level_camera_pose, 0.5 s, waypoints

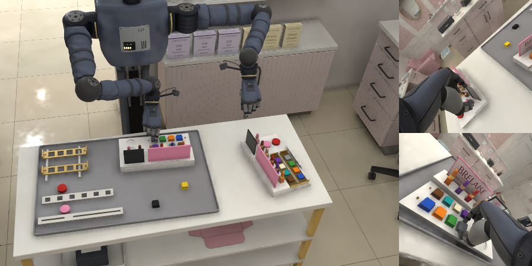R -121 1426 1386, -7 99 -12, 16 -11 -98, 10, tips 15 29 124, 15 63 125, 7 45 62, -10 42 56, -22 42 51. L 243 1270 1392, 0 100 -1, -12 1 99, 21, tips 15 -22 124, 15 -72 125, 6 -44 74, -10 -40 66, -21 -39 60. Base. Camera 1468, 3 71 70, 100 -5 0
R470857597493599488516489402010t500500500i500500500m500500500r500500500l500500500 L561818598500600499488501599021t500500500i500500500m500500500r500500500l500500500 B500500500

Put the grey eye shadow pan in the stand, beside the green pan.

R469858596502600500516499401000t501513496i502489497r499500501 Li500501500r500500499
